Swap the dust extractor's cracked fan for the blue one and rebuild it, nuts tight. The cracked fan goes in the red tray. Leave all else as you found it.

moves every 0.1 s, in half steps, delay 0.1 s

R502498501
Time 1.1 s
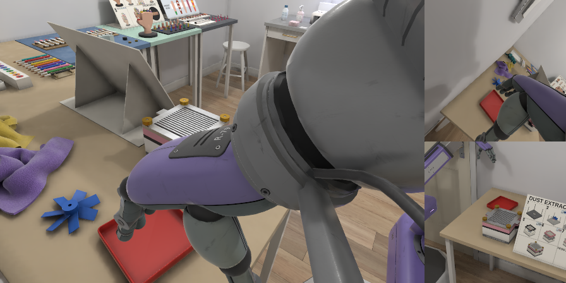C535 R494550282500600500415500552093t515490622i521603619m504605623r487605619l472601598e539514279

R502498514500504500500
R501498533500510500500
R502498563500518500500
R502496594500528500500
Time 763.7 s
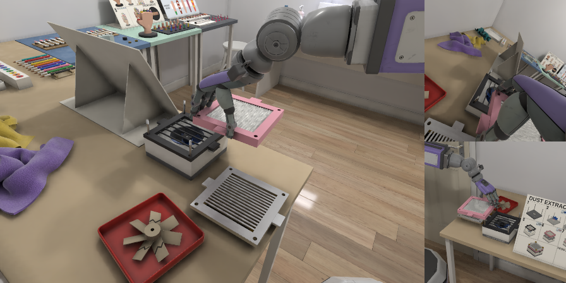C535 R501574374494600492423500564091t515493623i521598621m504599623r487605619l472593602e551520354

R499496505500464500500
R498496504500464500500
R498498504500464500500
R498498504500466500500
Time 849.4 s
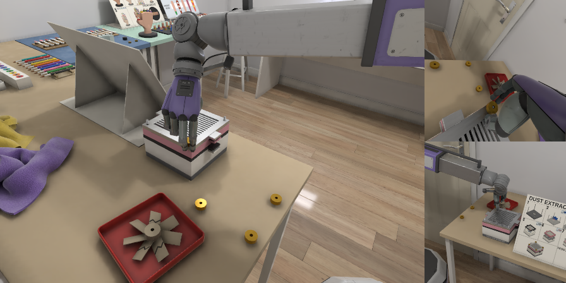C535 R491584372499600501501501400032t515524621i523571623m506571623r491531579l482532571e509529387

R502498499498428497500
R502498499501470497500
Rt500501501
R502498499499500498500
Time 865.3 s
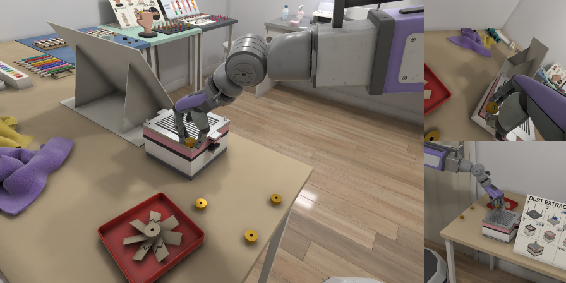C535 R491584372500600500419500558020t515529622i524563623m506564623r491532578l482532570e539528351

Rt503528488i498486495m499485493r500499496
Rt502519493i498490498m499489496r500499496l502500496
R503498501500508500500t502521492i498490497m500488495r500499496l501499496
R503498501500522500500t501518493i498491498m500490496r500499496l501499496
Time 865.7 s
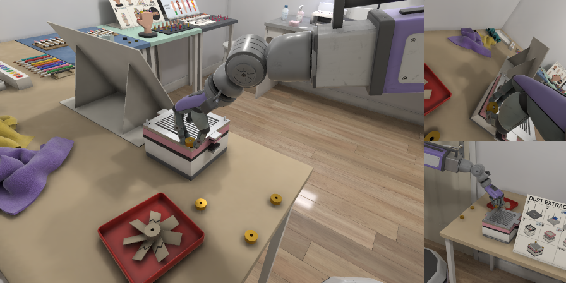C535 R491584372500600500419500559017t516531622i524562623m506563623r491530574l483531565e539528351

R503500501500534500500m500489496r500499496l501499496
R503498501500538500500t502521492i498490497m499487495r500499496l501500497
R504498502500538500500t504523491i498488497m499485494r500499496l501500497
R504500502500538500500t506526489i498487496m499483492r500499496
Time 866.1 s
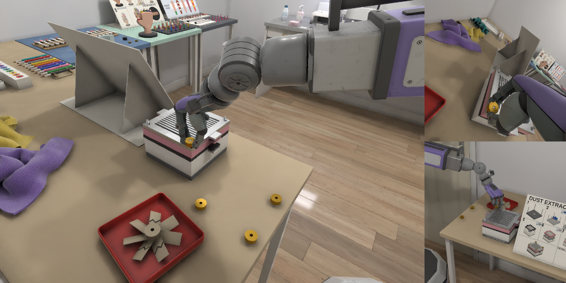C535 R490584372499600500435499576017t512531621i524561622m506564623r492529569l484530560e536528347

R504500502499540498500t508526489i498488496r500500496l500501498
R504500502499540498500r500500496
R504498502500530500500t510526489l500501499
R505498501500516500500
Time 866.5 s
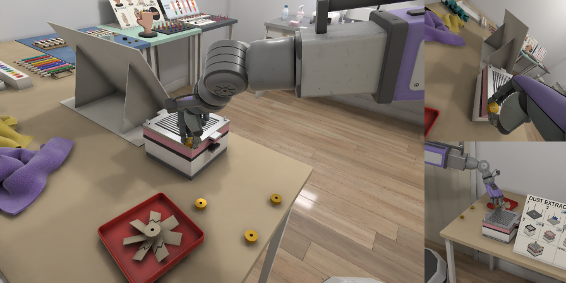C535 R490584372500600500458500591015t509531621i525559622m507563623r492529566l483531557e530529343

R505498501t513526489r500500497
hold
hold
R505498501499514498500t515526489i496489497
R505498501499526498500
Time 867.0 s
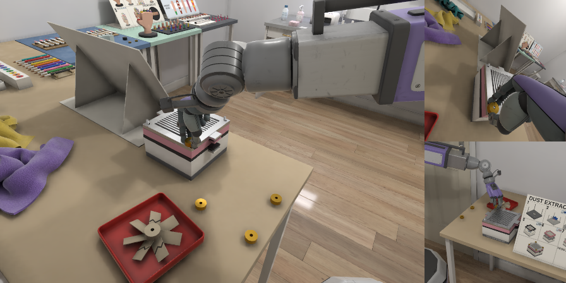C535 R490584372500600500461500592015t509532621i525559622m507564623r492529564l483531556e529529342

R505498501500530500500
R507500503500528500500t516526488m498481492
R508500502499520498500
R508500502499510498500t517527487m498482492
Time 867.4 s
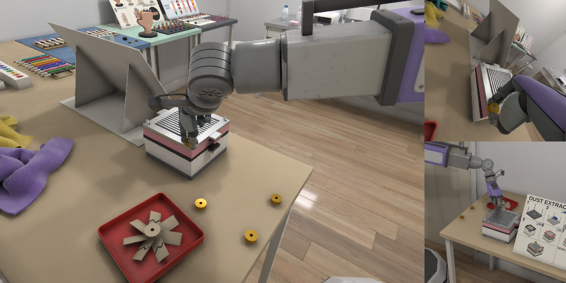C535 R490584372499600501477499597016t510531621i524558622m508565623r492529564l483531556e525529340

Ri497489496m499482492
hold
R507500503500504500500
R507500503500514500500t516527488i496488496m498481492
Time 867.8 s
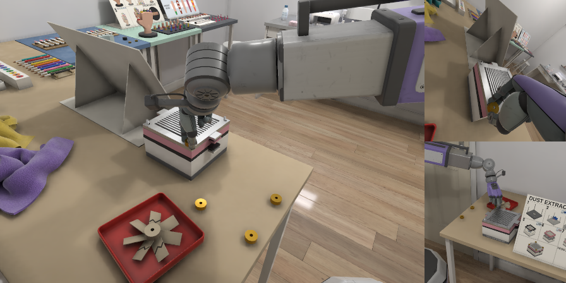C535 R490584372500600501480500598015t511532621i525560622m507564623r492529564l483531556e524529340

R507500503498526501500
R505500501497530499500
R505498501499530498500
R505498501500520500500t514527487i496486495m500484492
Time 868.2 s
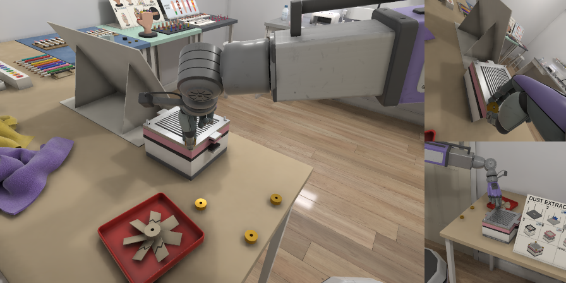C535 R490584372500600500496500600016t514531622i524560622m505563623r492529564l483531556e519529339

hold
hold
R505500501499550498500
R505500501499588498500
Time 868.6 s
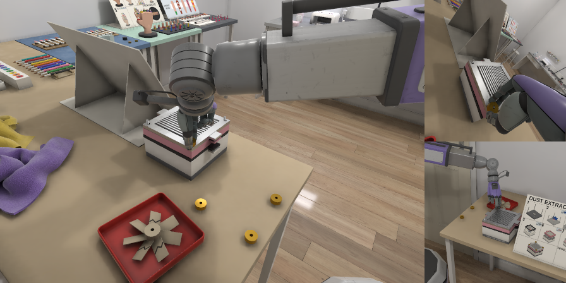C535 R490584372500600500501500600016t515531622i524561622m506563623r492529564l483531556e519529339

R504498500500570500500
Rt504523490i497485496m499481492
Rt490511495i499491497m499485494
Rt490507498m499487495
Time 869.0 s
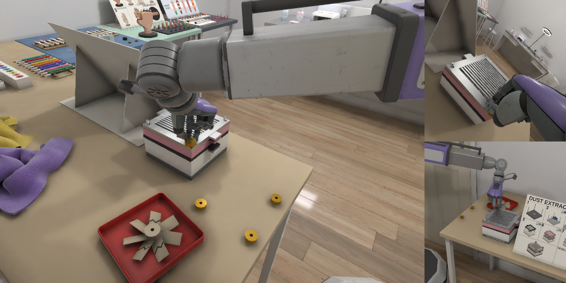C535 R490584373500600501542499591000t529550614i522557621m507559621r492529564l483531556e507529341

Rt492506498i499489497
R504496491t492499501i499495498m499494497r500501502l501500503
R504494491t491483506i500507501m499506500r500500503l500500505
Rt490472508i501512501m500514501r499501509l500501510
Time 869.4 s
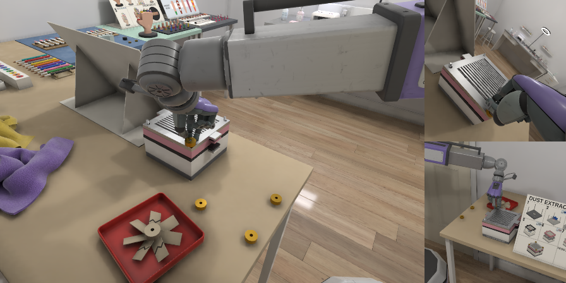C535 R491584373500600501543499590000t529550614i523558622m506559622r492529565l483531557e507529341

Rt488468508i500512501m500515501
Rt486463508i500511500m500510501l500501506
Rt482463506r500501503
Rt483477501r500501503l500500502
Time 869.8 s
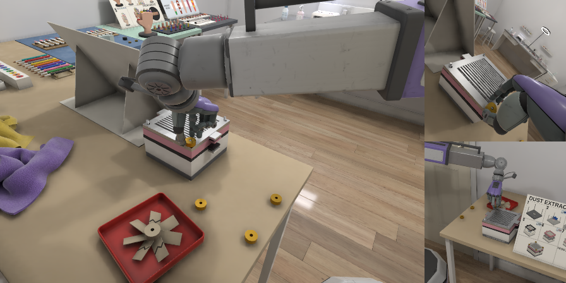C535 R491583372500600501543500590036t520522622i523571623m506574623r491530574l483532566e507528341

Rt496501500r500501503l500501502
Rt502510500l500501502
Rt505512500l500501504
R501496502
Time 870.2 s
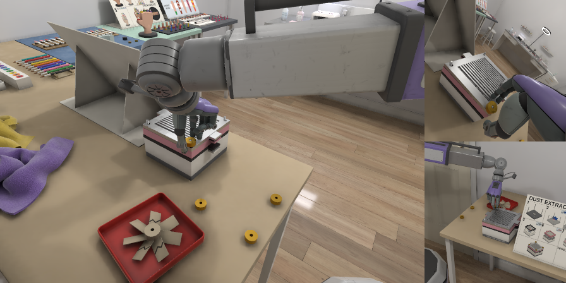C535 R491583372500600500542500591042t513517622i523574623m506574623r491531577l482532568e507529340

Rl500500502
Rl500500501
R501498502
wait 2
R503500501500496500500t500503500i500497500m500497500
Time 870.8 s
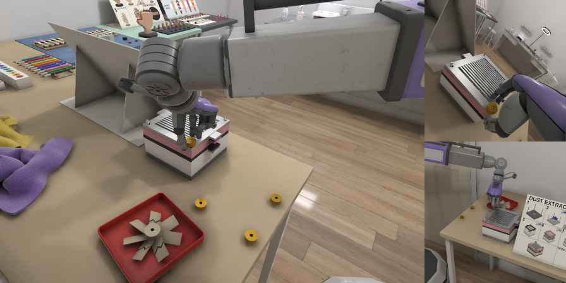C535 R491583372500600500542500591037t515522622i523574623m506574623r491531578l482532570e507529341

R503500501500486500500t500504499i500498500m500497499
R503500501500454500500t501513497i500494499m500493498r500499497l501499498
R503500501498422501500t500501500i500499500m500499500r500500499l500500501
R505500501498404501500t501507498i500496499m500496499r500500498l501500500
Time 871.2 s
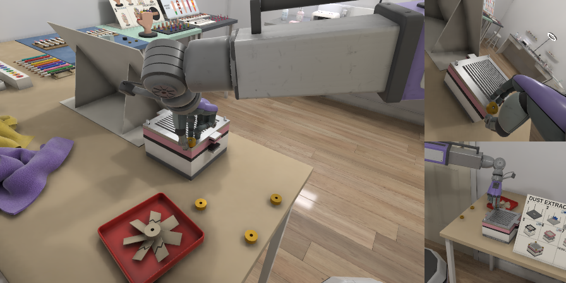C535 R490584372500600500521500598026t515529621i523570622m506569622r491531577l482532569e515529340

R505500501500406500500t501514496i499493499m500493498r500499496l501500497
R503498501501440502500t500496501i500501500m500501500r500501500l500501501
R502496503502476503500m500504501r500500501
R502498503t497492502i501505501m500506502r500501502
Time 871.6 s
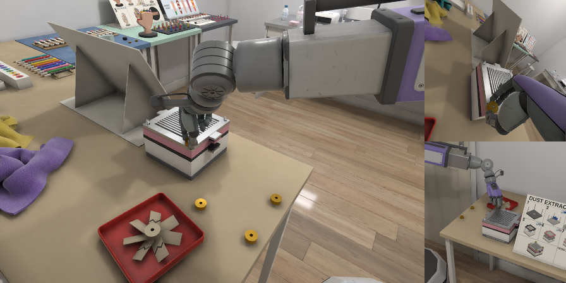C535 R491584372501600500470500595020t517531620i523566622m506566621r491531576l483532567e526529341

Rm500502501
Rt499499500l500500501
Rt500501500
hold
R502500499
hold
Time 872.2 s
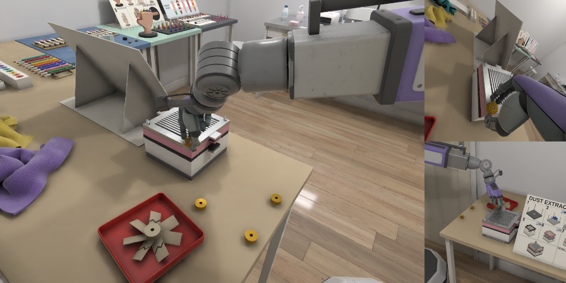C535 R491584372500600500468499595032t515524622i524571623m506571623r491532578l482532570e527529342

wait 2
Rt500504500i500497500m500497500
Rt500506500i500495500m500495500
Ri500495500
Rt500505500i500495500m500495500
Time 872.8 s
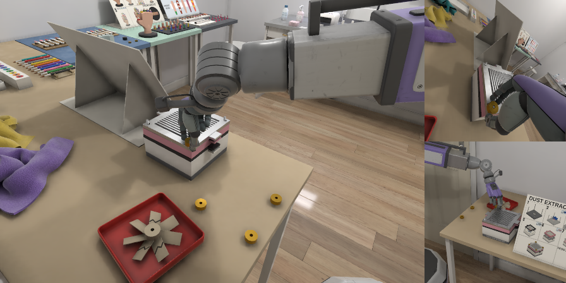C535 R491584372500600500468499595024t515528622i524567623m506567623r491532578l482532570e527529341

Rt500500499i500495500m501500500
Rt500500499i500495499m500500499
Ri500497499
Rt501513497i499495499m499494498r500499498l501500499
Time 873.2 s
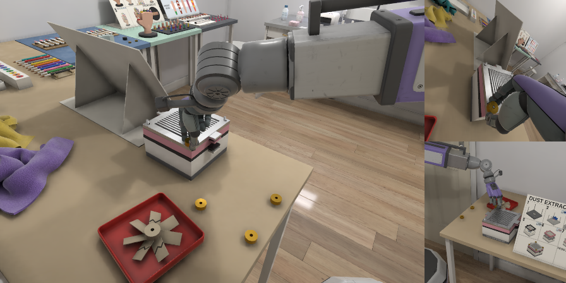C535 R491584372500600501468499595022t515528622i524563623m507567623r491532578l482532570e527529341

Rt503523492i498490498m499488497r500499496l501499496
Rt503523492l502499496
Rt502522492m500487496r500499496l502499496
Rt502523491i498489497m500491496r500499496l502500496
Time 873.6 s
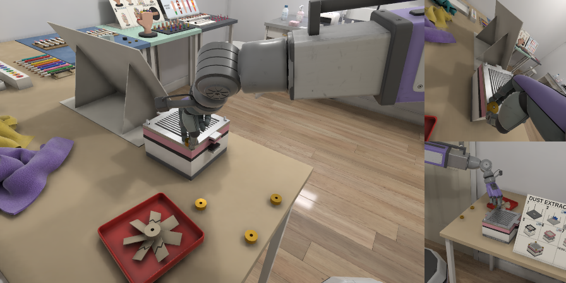C535 R491584372500600501468499595017t515531622i524562623m506564622r492531575l482532567e527529341

R503498501499510498500t502524490i498488497m500490496r500499496l501499496
R503498501499524498500t502525490r500499496l501499496
R504498502500534500500t502524490r500499496l500499496
R504498502500536500500t504525489i498488496m499488495r500499496
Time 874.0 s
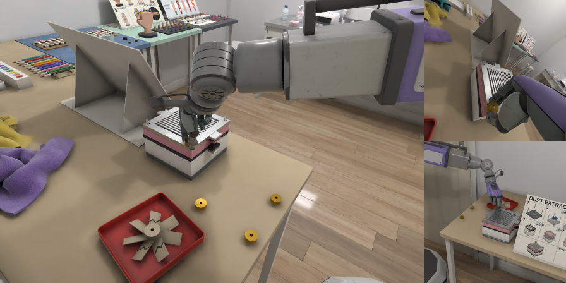C535 R490584372500600500478500598017t514531622i524562623m506564623r492529571l484530561e523529340

R504498502500538500500t505528487i498487496m499487494r500499496l500500498
R505498501500540500500r500499496l500501498
R505498501500540500500t508527488i498489497m499486494r500500496
R505498501498540501500t510527488m499485494l500501499
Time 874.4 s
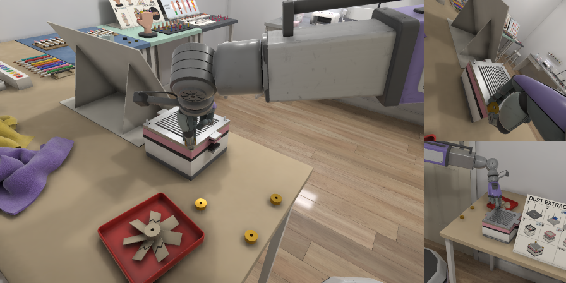C535 R490584372500600501502499600016t510532621i524560622m506565623r492528567l483530558e518529339

R505498501498530501500
R505498501499516498500t512526488i496488496r500500497
hold
hold
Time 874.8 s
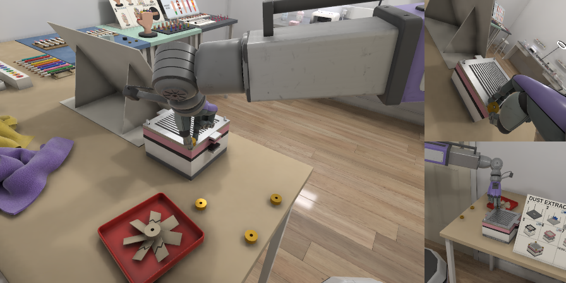C535 R490584372500600500522500597015t509533621i525560622m506565622r492529565l483531557e512529339

Rt514527488
R507496500500500500500t508514495i498494498m500492497r500500499
R507496500500496500500t499500500i500499500m500499500r500500501
R505496501498472501500t500499500i500501500m500501500r500500501
R505496501498436501500t500499500r499500500
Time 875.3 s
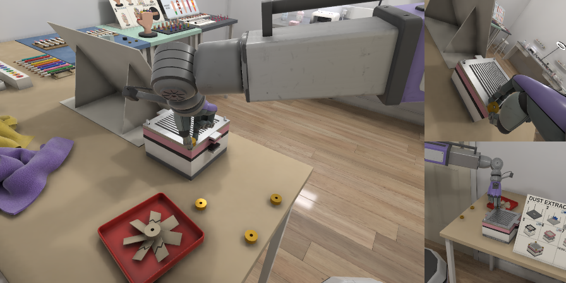C535 R490584372500600501521499598016t509532621i525561622m506565623r492528564l483531557e513529339

R505498501500410500500i500501500m500501500r500500499
R505500501500402500500t500500499m500501500
R504498502501422502500t500496499i500504500m500505500r500501500
R503498501499460503500t503493500i499507500m500509500r500500504l499501504
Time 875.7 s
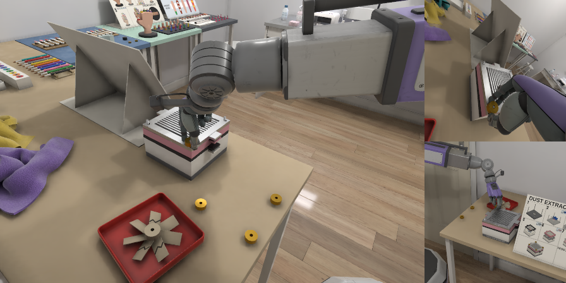C535 R491584372501600500465501594020t510530621i525563623m506566622r492528565l483531557e527529342

R501498502499488503500t504495501i499508500m500506500r499501509l500500506
Rt504498501i499504500m500501500l500500510
Rm500498500r499502508l500501507
Rt502504500i499496500m500497500r500502505l500501508
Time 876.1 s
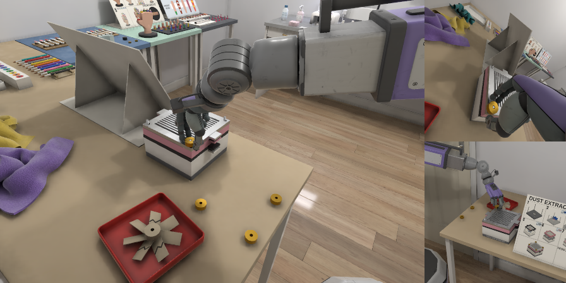C535 R491584372500600500449500586033t513524622i524571623m506573623r492529572l483531563e532528344

Rt501506500m500495500
Rt501505500i500496500
Rt500504500i500496500m500496500
Rt500499500i500496500m500495500
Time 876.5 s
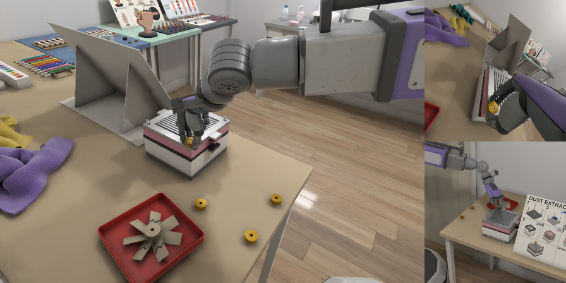C535 R491584372500600500449500586025t515528622i524567623m506568623r492531578l482532570e532529344

Ri500496500
Ri500495499m500495500
Ri499500500m500495500
Rt501502500i500499500m500499500
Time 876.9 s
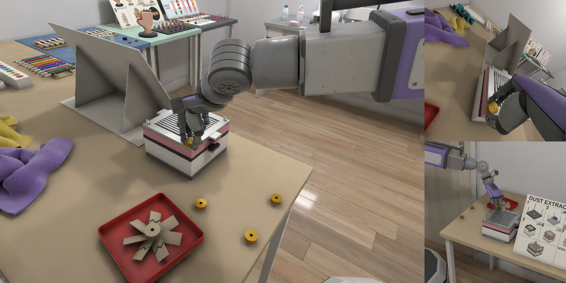C535 R491584372500600500449500586021t514527622i524563623m506563623r492531578l482532570e532528344

Rt502513497i499494499m500495498r500499498l500500499
Rt503523492i499488497m500490495r500499496l501499497
Rt502521492l501499496
Ri498488497m499489496r500499496l502499496
Rr500499496l502500496
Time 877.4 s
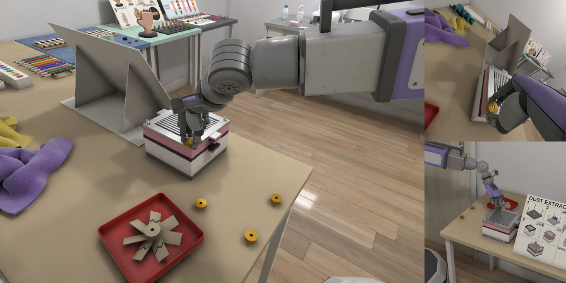C535 R491584372500600500449500586017t515530622i524562623m506562623r492530576l483531567e532529344

R502498499500508500500r500499496l501500496
R502498499500522500500t503520493r500499496l501499496
R503498501500534500500r500499496l500499496
R503498501500538500500t505522491i498487496m500488494r500499496
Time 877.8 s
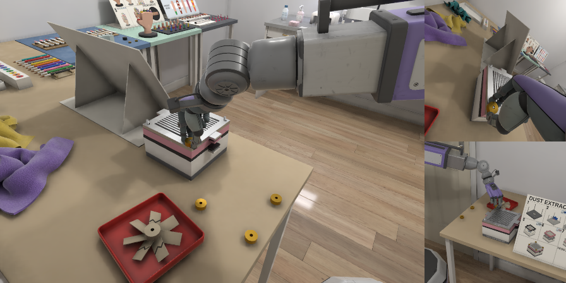C535 R491584372500600500458500591017t513530622i524562623m505562623r492529571l484530561e529529342

R503500501500538500500t507525489i498486496m500486493r500499496l500500498
R503500501500538500500t508528488i497485496m500484493r500499496l500501498
R503498501499538498500t509528488i497486496r500500496
R503498501499538498500t510528488m499483492l500501499
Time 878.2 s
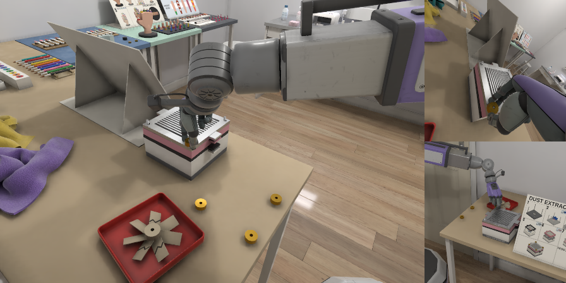C535 R490584372500600501481499598017t511530621i525560622m507563623r492528568l483530558e524529340

R504500500500532500500i497488496m498482492r500500497
hold
hold
Rt511528488m498482492r500501498
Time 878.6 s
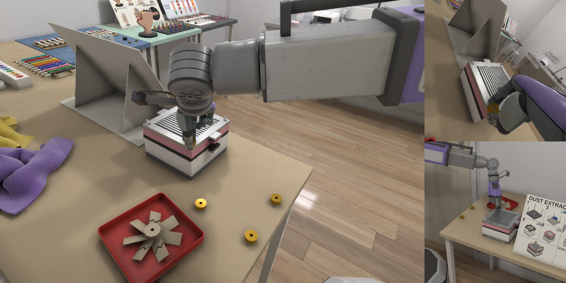C535 R490584372500600501502499600015t511531621i524558622m507564623r492528565l483531557e518529339

hold
R509500499497508499500
R509500499497520499500
R507500500498528501500
R506500499500530500500
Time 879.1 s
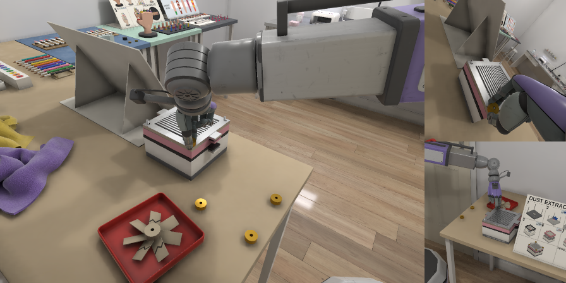C535 R490584372500600500507500600015t512531622i524558622m506564623r492529564l483531557e516529339

R506500499499524498500t512528487m500481491
hold
hold
R507500500498514501500
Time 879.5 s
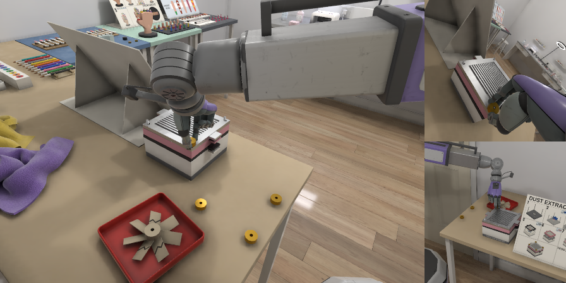C535 R490584372500600501522499598015t511531621i525558622m506564623r492529564l483531557e512529339

R507500500498524501500t514528487
R507500500500530500500
R506500499500530500500
R508500498499520498500t516528487
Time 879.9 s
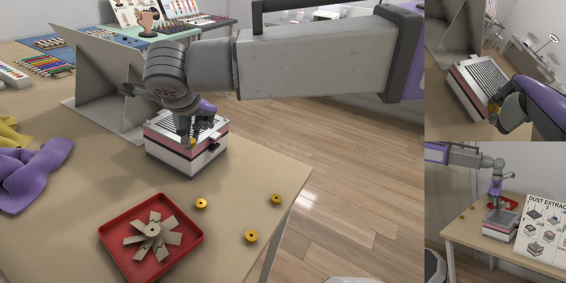C535 R490584372500600501535499594015t511531621i525558622m507564623r492529564l483531557e509529340

hold
Rt518528486m498479490
hold
R509498499498502501500t514522491i497492497m499484493
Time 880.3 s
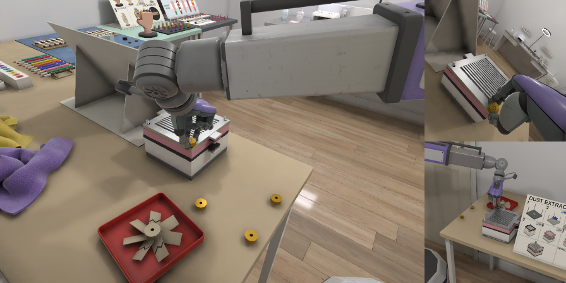C535 R490584372500600501542499591015t510532621i525557622m506564623r492529564l483531557e506529340

R509498499498500501500t505507498i499497499m502495498r500500499
R511496498498496501500t491496501i500501500m503501500r500499500
R511496498500494500500t491496501m502502500r499500500
R509496499499496498500t490497500i500501500m501501500r500501500
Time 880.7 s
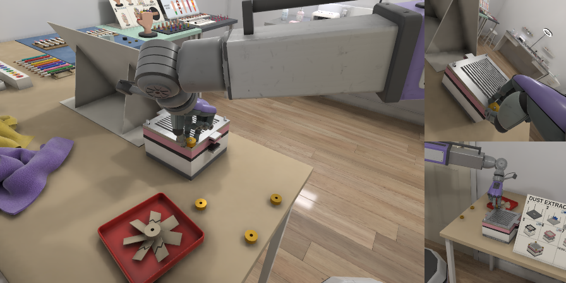C535 R490584372500600500540500592014t520533621i525558622m505565623r493529564l483531557e507529340

R507496500499496498500t494499499i499500500m501501500r500501500
R507494500500496500500t496497500i499502501m501503500
R506484499500496500500t499494500i500507501m500506500r500500503l500500504
R505474497498494501500t502492500i498512500m500508499r499501505
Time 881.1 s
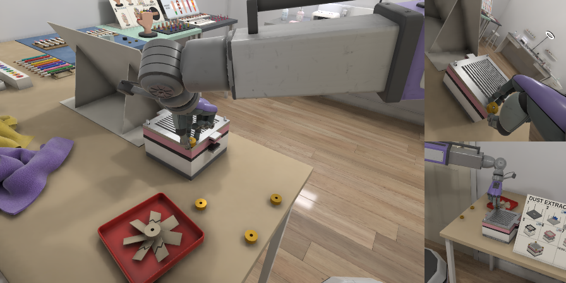C535 R490583372500600500537499593021t510528621i526562623m507567623r493529565l483531557e508529340

R506468487498478501500t504493500i497514499m500508499r499501505l500500509
R509468473500458500500t504497500i498508499m500504499l500500505
R515476456500430500500i500502499m500501500r500501503l500500506
R519490444500410500500m500498500r500501503l500500505
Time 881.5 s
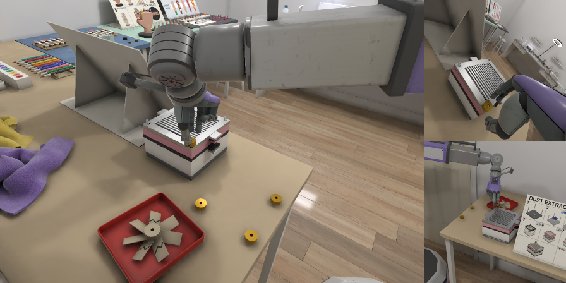C535 R491578369500600500521500598040t513521621i523576623m507576623r492530571l482531564e514524337

R522508437500402500500r500501503
R522530440498406501500i500499500r499501503l500501502
R520562448499416503500r499500502l500501502
R517584455499428503500r500500502l500501502
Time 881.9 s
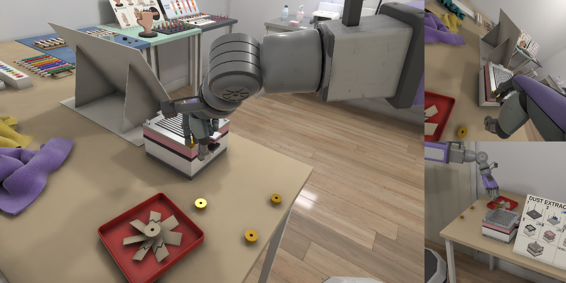C535 R495579356501600500456500590039t514521621i524575623m507574623r492531575l482531568e535524330

R512584467498448501500l500501502
R508572479498466501500r500500501
R506546491497482502500
R503522498
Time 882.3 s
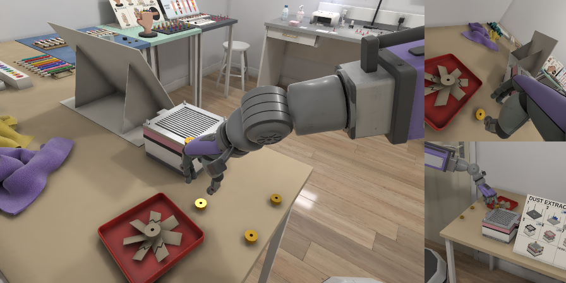C535 R497596348501600501424500565038t514521621i524574623m507574623r492531578l482532570e544538330

R503508501
R501502502500500500500l501500501
hold
hold
